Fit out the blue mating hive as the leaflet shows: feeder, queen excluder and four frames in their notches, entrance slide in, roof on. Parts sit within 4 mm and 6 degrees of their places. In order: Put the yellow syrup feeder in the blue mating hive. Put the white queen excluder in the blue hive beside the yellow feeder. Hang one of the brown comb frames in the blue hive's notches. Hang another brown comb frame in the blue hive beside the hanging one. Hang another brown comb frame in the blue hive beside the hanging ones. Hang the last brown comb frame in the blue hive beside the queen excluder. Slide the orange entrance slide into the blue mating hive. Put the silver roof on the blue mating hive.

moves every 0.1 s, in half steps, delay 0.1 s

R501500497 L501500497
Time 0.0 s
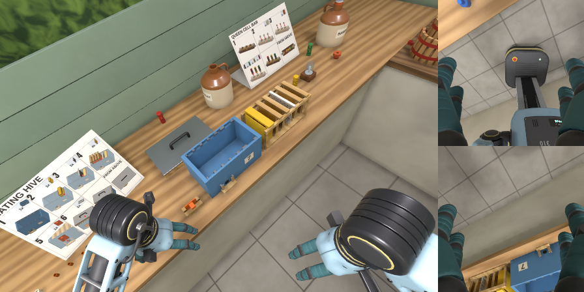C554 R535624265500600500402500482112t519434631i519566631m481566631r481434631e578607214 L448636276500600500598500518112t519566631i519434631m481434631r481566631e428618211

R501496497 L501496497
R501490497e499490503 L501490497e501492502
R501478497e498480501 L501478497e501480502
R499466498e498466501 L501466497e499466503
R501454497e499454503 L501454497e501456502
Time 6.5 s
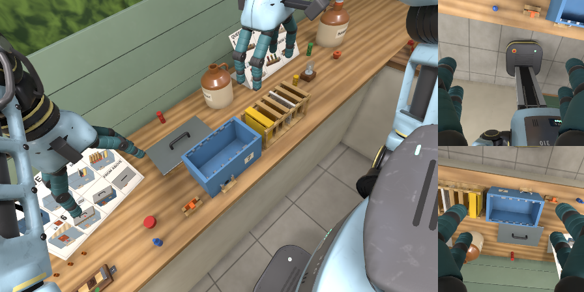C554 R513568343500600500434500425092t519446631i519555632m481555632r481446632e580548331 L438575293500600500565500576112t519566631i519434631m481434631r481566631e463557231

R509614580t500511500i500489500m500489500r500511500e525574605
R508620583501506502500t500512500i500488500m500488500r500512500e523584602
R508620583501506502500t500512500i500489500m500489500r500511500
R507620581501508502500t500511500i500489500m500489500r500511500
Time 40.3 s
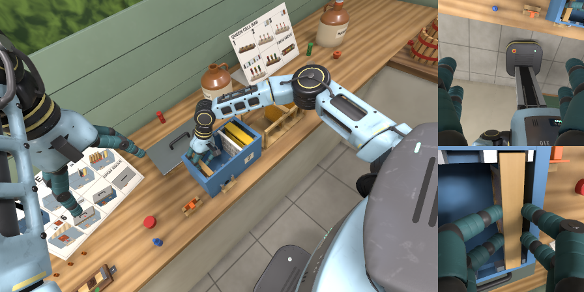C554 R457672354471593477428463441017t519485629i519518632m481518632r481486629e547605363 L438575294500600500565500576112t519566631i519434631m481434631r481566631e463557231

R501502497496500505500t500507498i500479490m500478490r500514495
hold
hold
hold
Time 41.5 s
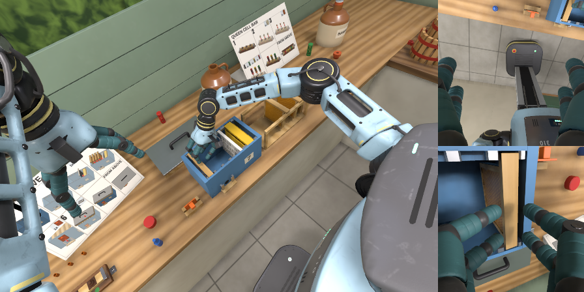C554 R460662357469592475429461441023t519483629i519521631m481521631r481483628e552602365 L438575294500600500565500576112t519566631i519434631m481434631r481566631e463557231

R612482592510500486500r500496502e576484522
R620492596512498485500t500498501e577488519
R621498598512498485500m500499500
R621498598511500483500
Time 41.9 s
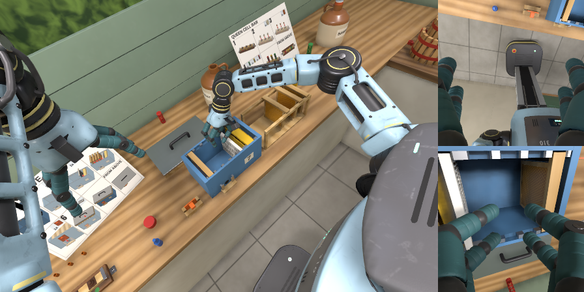C554 R476658371475595480427468439026t519480631i519522631m481522631r481480631e564598368 L438575294500600500565500576112t519566631i519434631m481434631r481566631e463557231

R621498598511500483500t500499500
R622500600512500482500
R622500600512500482500e563502502
R622500600512500482500e557498499
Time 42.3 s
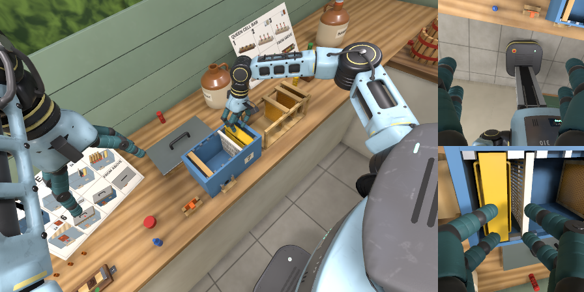C554 R495658387482597486425477438027t519479631i519522631m481521631r481479631e576598370 L438575294500600500565500576112t519566631i519434631m481434631r481566631e463557231

R624498598513500484500e554498498
R624498598513500484500
R623498597512500485500
R621500598511500483500
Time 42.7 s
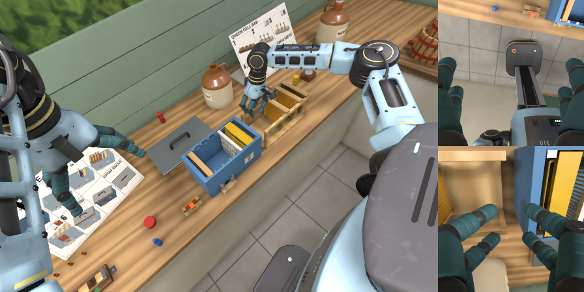C554 R514658402490599492424487436028t519478631i519522631m481521631r481479631e586598370 L438575294500600500565500576112t519566631i519434631m481434631r481566631e463557231

R616504594511500483500
R606510586512500485500
R584522567511500488500e512504500
R561534546508500490500
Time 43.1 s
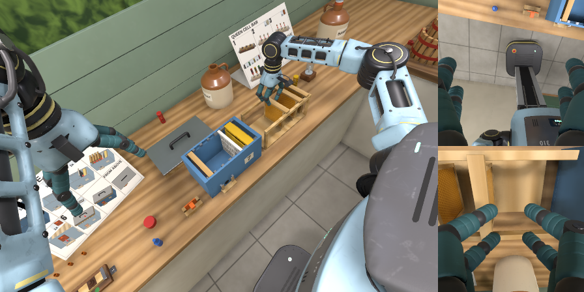C554 R531659417497600497423496436028t519478631i519522631m481521631r481479631e592600369 L438575294500600500565500576112t519566631i519434631m481434631r481566631e463557231

R536540526
R520540513
R509530503
hold
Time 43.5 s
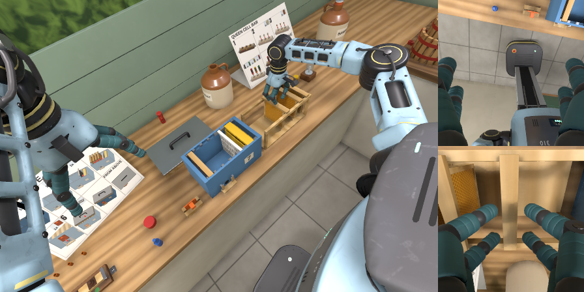C554 R537665422500600499423499436028t519478631i519522631m481521631r481479631e593601369 L438575294500600500565500576112t519566631i519434631m481434631r481566631e463557231

hold
hold
R501498497
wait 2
R501506497
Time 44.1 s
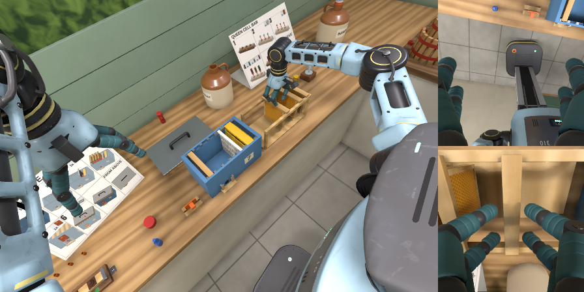C554 R537667422500600500423500436028t519478631i519522631m481521631r481479631e593602370 L438575294500600500565500576112t519566631i519434631m481434631r481566631e463557231

R501512497
R501520497
R499524496
R499526496
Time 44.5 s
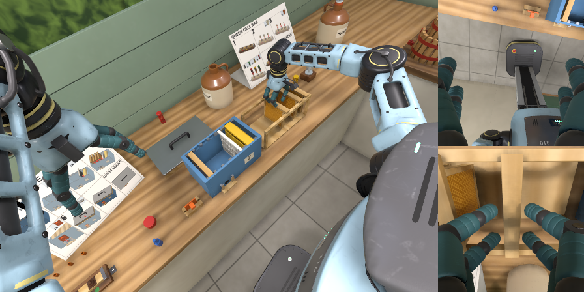C554 R537669422500600500423500436028t519478631i519522631m481521631r481479631e592603370 L438575294500600500565500576112t519566631i519434631m481434631r481566631e463557231

R499524496
R501516497
hold
hold
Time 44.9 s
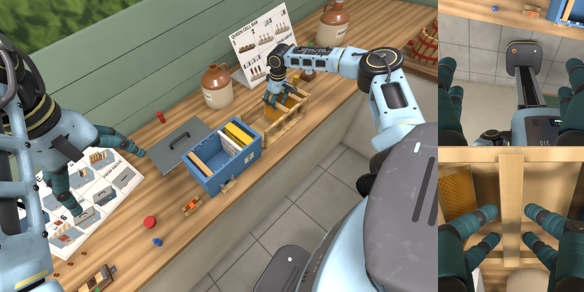C554 R537673422500600500423500436028t519478631i519522631m481521631r481479631e592604370 L438575294500600500565500576112t519566631i519434631m481434631r481566631e463557231

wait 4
R498496494
hold
hold
hold
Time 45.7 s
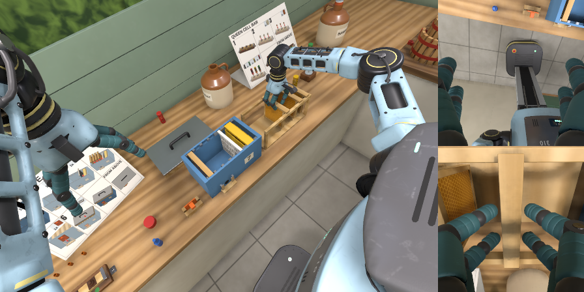C554 R537673422500600500423500436028t519478631i519522631m481521631r481479631e592604370 L438575294500600500565500576112t519566631i519434631m481434631r481566631e463557231

hold
Rt500505500i500494500m500494500r500504500
hold
Rt500505500
Ri500494500m500499500r500504500
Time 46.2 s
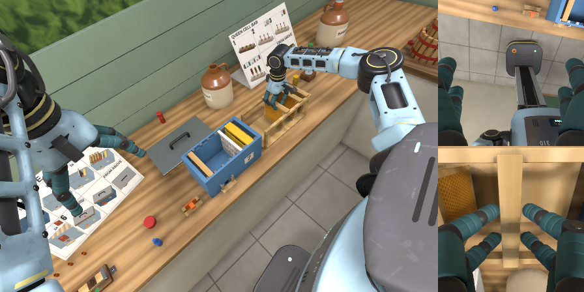C554 R537673422500600500423500436021t519482631i519519631m481518631r481481631e592604370 L438575294500600500565500576112t519566631i519434631m481434631r481566631e463557231

Rt500503499i500494498m500494498r500504499
Rt500508497i500487495m500486495r500512496
Rt500513495i500481491m500480491r500518492
Rt500513495i500481491m500480491r500519492
R501490497
R499476496
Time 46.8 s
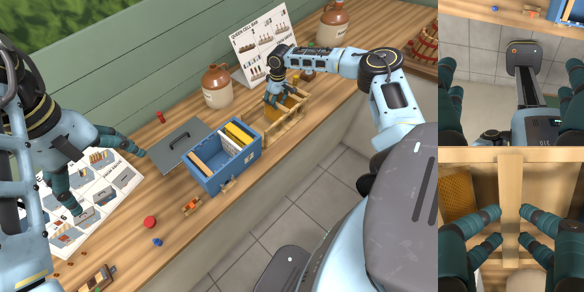C554 R537673422500600500423500436017t519483631i519516631m481515631r481483631e592604370 L438575294500600500565500576112t519566631i519434631m481434631r481566631e463557231

R499450496
R499418496
R501388497
R501366497e494460494
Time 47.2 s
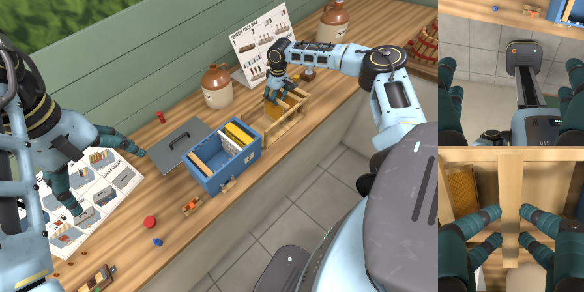C554 R537665422500600500423500436017t519483631i519516631m481515631r481483631e593603370 L438575294500600500565500576112t519566631i519434631m481434631r481566631e463557231

R499356496e487454494
R496350493e478448493
R479362478
R452386455
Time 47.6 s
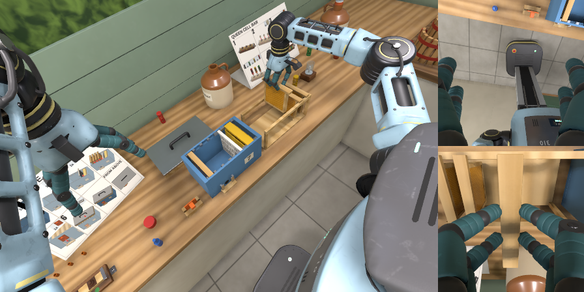C554 R536644422500600500423500436017t519483631i519516631m481515631r481483631e592596369 L438575294500600500565500576112t519566631i519434631m481434631r481566631e463557231

R424420430
R404454412
R395478404
R390492400e443478497
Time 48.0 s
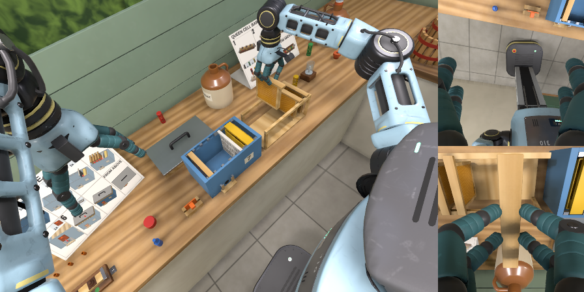C554 R525632412500600500423500436017t519483631i519516631m481515631r481483631e587591368 L438575294500600500565500576112t519566631i519434631m481434631r481566631e463557231

R386498398e435478495
R386500398e428478492
R385500396e421482489
R386500398e415484486
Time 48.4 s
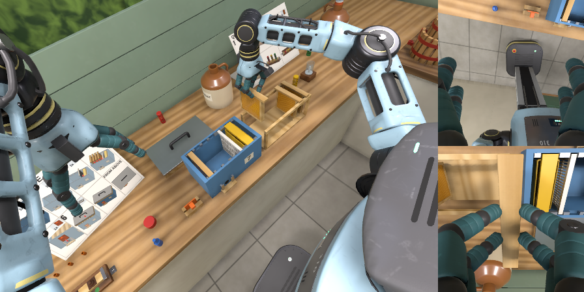C554 R508631397501600500423501436017t519483631i519516631m481515631r481483631e579587367 L438575294500600500565500576112t519566631i519434631m481434631r481566631e463557231

R385500396e409486481
R386500398e404488474
R385500396e400490467
R386500398e396494461
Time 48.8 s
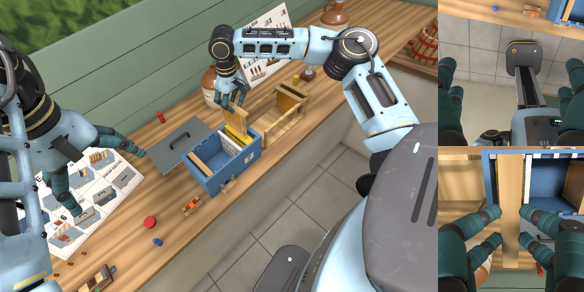C554 R490631382501600500423501436017t519483631i519516631m481515631r481483631e566585365 L438575294500600500565500576112t519566631i519434631m481434631r481566631e463557231

R387500399e393498453
R391502402e393502446
R404510412
R423522429
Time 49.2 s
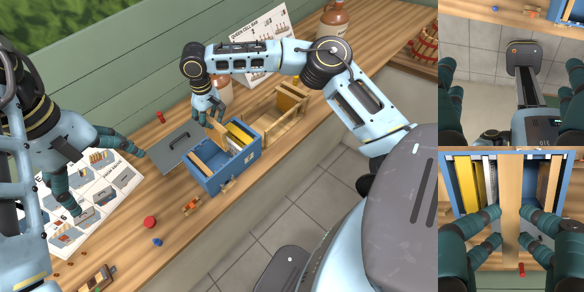C554 R472631367501600500423501436017t519483631i519516631m481515631r481483631e549584358 L438575294500600500565500576112t519566631i519434631m481434631r481566631e463557231

R447532451
R470538472
R489534486
hold
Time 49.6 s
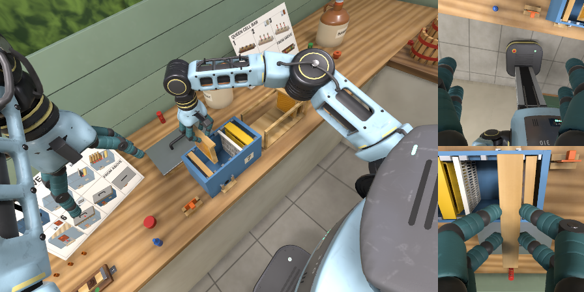C554 R463636359501600500423501436017t519483631i519516631m481515631r481483631e540586353 L438575294500600500565500576112t519566631i519434631m481434631r481566631e463557231

R501510497
hold
hold
hold
hold
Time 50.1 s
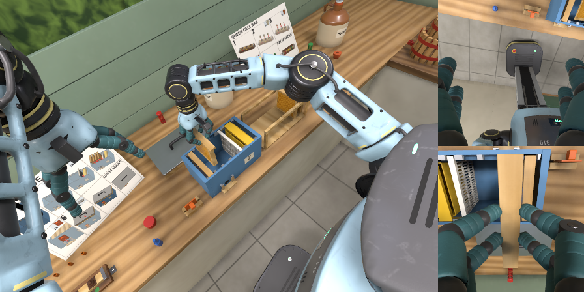C554 R463638359500600500423500436017t519483631i519516631m481515631r481483631e539587353 L438575294500600500565500576112t519566631i519434631m481434631r481566631e463557231

hold
hold
R506500498
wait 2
R504498499i500482492m500482492
hold
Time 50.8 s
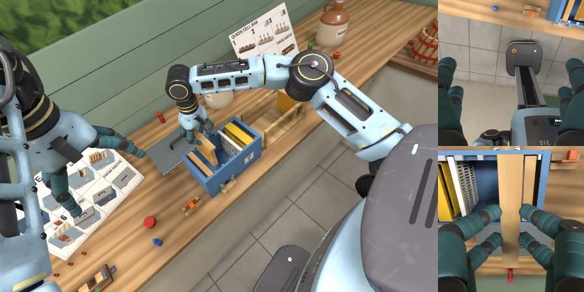C554 R463639359500600500423500436017t519483631i519516631m481515631r481483631e540587353 L438575294500600500565500576112t519566631i519434631m481434631r481566631e463557231

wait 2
R502510499
R502524499
R501548497
R501568497500498500500e494524506
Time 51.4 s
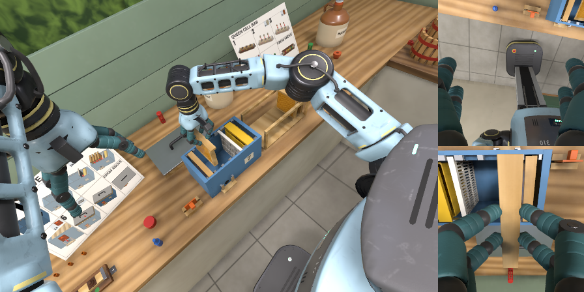C554 R463640359500600500423500436017t519483631i519516631m481515631r481483631e540588354 L438575294500600500565500576112t519566631i519434631m481434631r481566631e463557231

R502588499
R502602499
R502602499
R502592499
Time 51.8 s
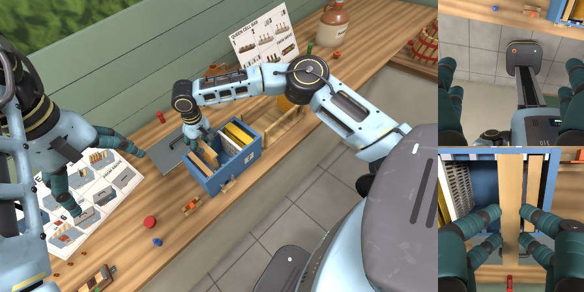C554 R463652359501600500424500435017t519483631i519516631m481515631r481483631e539592355 L438575294500600500565500576112t519566631i519434631m481434631r481566631e463557231

R503572501r500519491
R503552498
R503530498
R503516498
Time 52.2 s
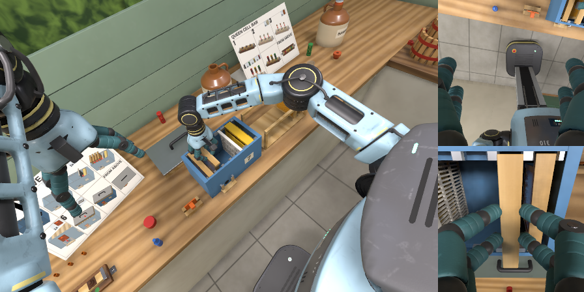C554 R463665359501600500424500435017t519483631i519516631m481516631r481483630e539598356 L438575294500600500565500576112t519566631i519434631m481434631r481566631e463557231

hold
hold
hold
hold
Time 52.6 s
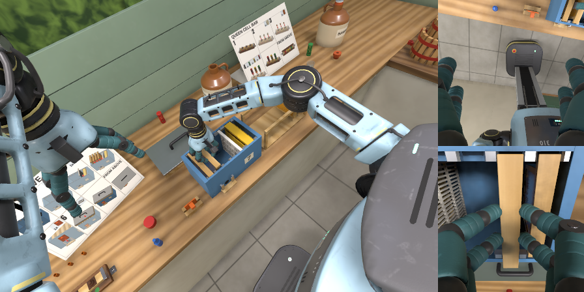C554 R463667359500600500424500435016t519483631i519516631m481516631r481483630e539599356 L438575294500600500565500576112t519566631i519434631m481434631r481566631e463557231

R503504498
R503510498
R503516498e498504497
R503518498e495504496
R503518498
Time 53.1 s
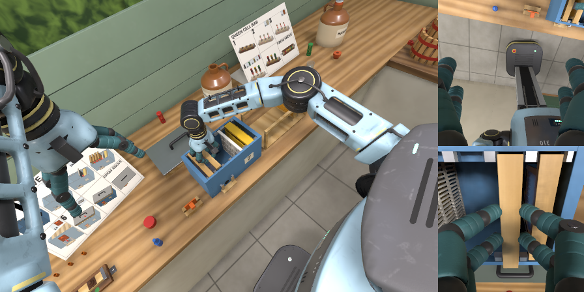C554 R463669359500600500424500435016t519483631i519516631m481516631r481483630e539600356 L438575294500600500565500576112t519566631i519434631m481434631r481566631e463557231

R503518498
hold
hold
hold
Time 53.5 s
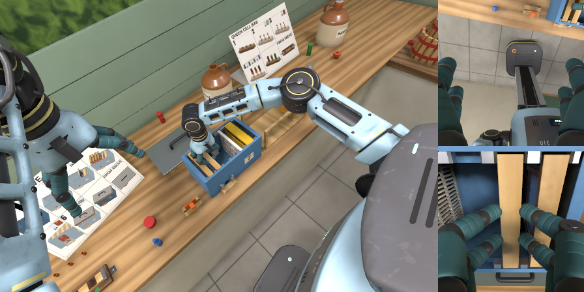C554 R463672359500600500424500435016t519483631i519516631m481516631r481483630e538600356 L438575294500600500565500576112t519566631i519434631m481434631r481566631e463557231

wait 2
Rt500506498i500491497m500491497r500510497
R503498501t500501500i500501500m500501500r500500501
R506496501t500498500i500502500m500502500r500498500
R506490501t500496500i500503500m500503500r500496500
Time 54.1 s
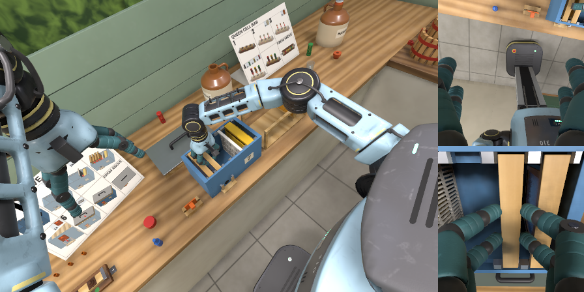C554 R463672359500600500424500435019t519483631i519518631m481517631r481482631e538601356 L438575294500600500565500576112t519566631i519434631m481434631r481566631e463557231

R504470499
R509448503t500498500r500499500
R528428520i500502500m500502500
R551422541
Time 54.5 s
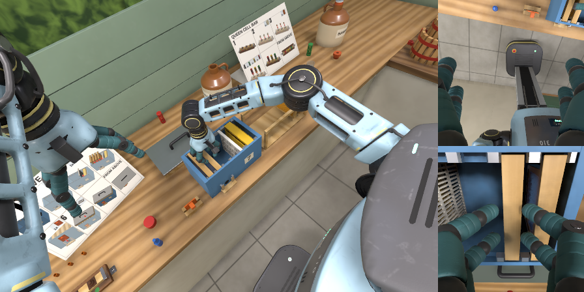C554 R464667360500600500424500435024t519479631i519520631m481519631r481479631e539599357 L438575294500600500565500576112t519566631i519434631m481434631r481566631e463557231

R580440565t500499500r500499500e574468537
R601462582e592476543
R615484592500502500500e600488544
R620494596e604498539
